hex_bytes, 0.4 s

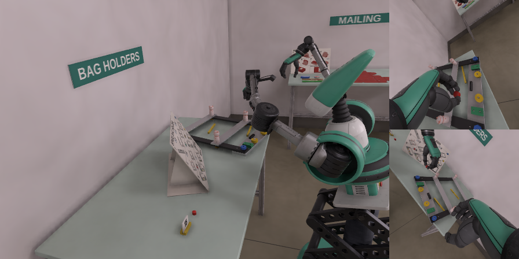R 556 398 1685, -1 100 0, -100 -1 1, 45, tips 15 17 124, 21 76 125, 4 76 125, -13 77 122, -28 79 109. L 288 495 1455, 0 100 0, -9 0 -100, 9, tips 15 -34 124, 24 -58 125, 6 -58 125, -10 -42 56, -22 -42 51. Base. Camera 753, -3 39 92, 100 8 0

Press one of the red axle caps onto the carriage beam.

80080080080080080089480080080080080080080080080080080080080080080086F72EC9C800800800FFF800800800800800800800800800800800800800800800800800800
